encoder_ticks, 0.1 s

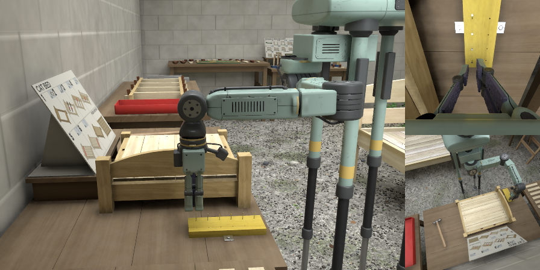R joints -94 94 91 99 -94 -89 -5, 601 364 70, 0 0 -100, 0 100 0, 16. Torso joints 598. Base. Camera 645 1261 489, -7 -96 -26, -100 8 -1
984,3119,3080,3171,977,1040,1993,16,598,0,0,2048

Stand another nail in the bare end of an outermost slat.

984,3100,3096,3174,999,1054,1989,16,598,0,0,2048
